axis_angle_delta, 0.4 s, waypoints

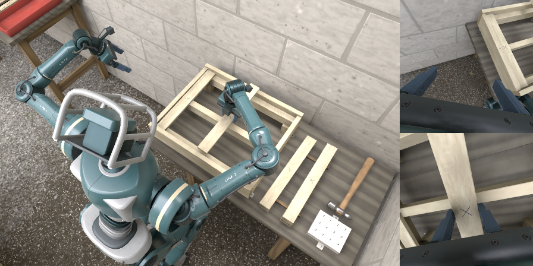R 517 -103 178, 4 9 -100, 0 -100 -9, 46. L 420 390 302, 51 -28 -81, -49 -87 -1, 110. Base. Camera -117 -489 1287, 38 34 -86, 60 -79 -5

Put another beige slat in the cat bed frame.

right position: -0.1 15.3 -0.3; rotation: 0.94 -0.29 0.18 3.4; gripper: 3.6
left position: 0.0 0.0 0.0
base: 0.0 0.0 0.0
